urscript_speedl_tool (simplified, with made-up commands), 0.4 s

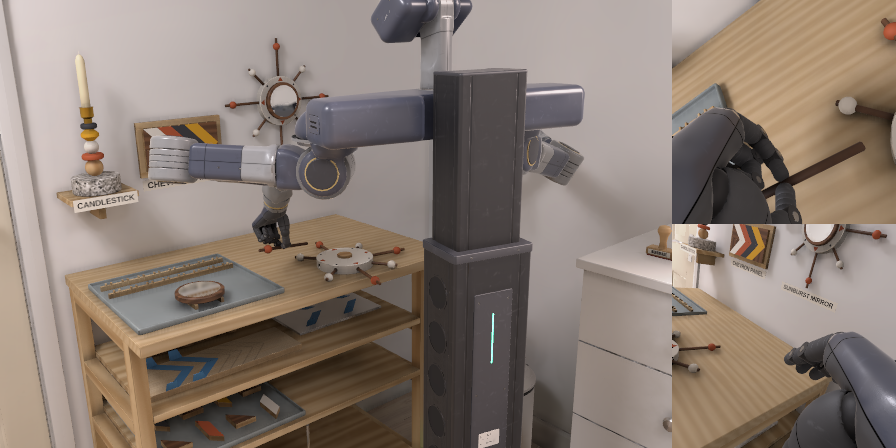R 344 397 1875, -52 80 -29, -84 -42 35, 96, tips 15 -12 123, 21 106 124, 4 106 125, -13 107 122, -28 104 102. L -153 513 1569, 19 98 -6, 56 -16 -81, 0, tips 18 -37 106, 19 -54 108, 7 -45 63, -10 -43 56, -22 -42 51. Base. Camera 580, -1 27 96, 100 3 0

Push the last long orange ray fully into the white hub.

right: speedl(in_tool([0.000, 0.000, 0.000, 0.00, 0.00, 0.00]), a=5)
right: rq_move(0)
right: set_thumb([0.000, 0.000, 0.000])
right: set_index([0.000, 0.000, 0.000])
right: set_middle([0.000, 0.000, 0.000])
right: set_ring([0.000, 0.000, 0.000])
right: set_little([0.000, 0.000, 0.000])
left: speedl(in_tool([0.012, 0.009, 0.124, -0.03, -0.06, 0.29]), a=5)
left: rq_move(255)
left: set_thumb([0.000, 0.000, 0.000])
left: set_index([0.000, 0.000, 0.000])
left: set_middle([0.000, 0.000, 0.000])
left: set_ring([0.000, 0.000, 0.000])
left: set_little([0.000, 0.000, 0.000])
set_base([0.000, 0.000, 0.000])
